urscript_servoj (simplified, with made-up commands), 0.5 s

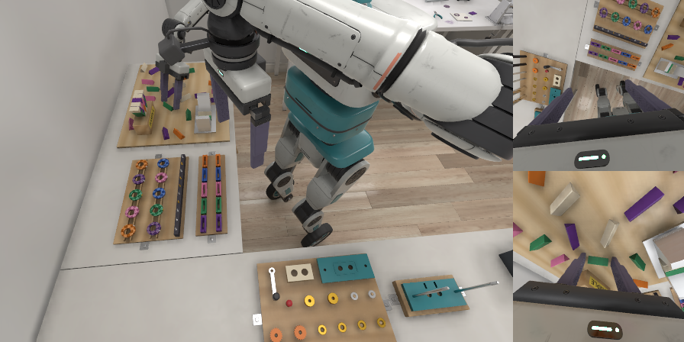R joints 61 86 -78 110 -99 53 4, 454 -411 877, 36 14 -92, -36 93 0, 61. L joints 127 30 -99 94 -58 98 -117, 423 123 1168, 0 0 -100, 0 -100 0, 128. Torso joints 386. Base. Camera 569 419 1532, -30 -47 -83, -86 52 2
right: servoj([1.0688, 1.4971, -1.3544, 1.9132, -1.7339, 0.9178, 0.0771])
right: rq_move(133)
left: servoj([2.2104, 0.5257, -1.7222, 1.6337, -1.0113, 1.7130, -2.0355])
left: rq_move(0)
set_torso([0.386])
set_base([0.000, 0.000, 0.0000])

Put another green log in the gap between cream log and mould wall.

right: servoj([1.0702, 1.4979, -1.3528, 1.9142, -1.7326, 0.9204, 0.0769])
right: rq_move(164)
set_base([0.000, 0.000, -0.0004])
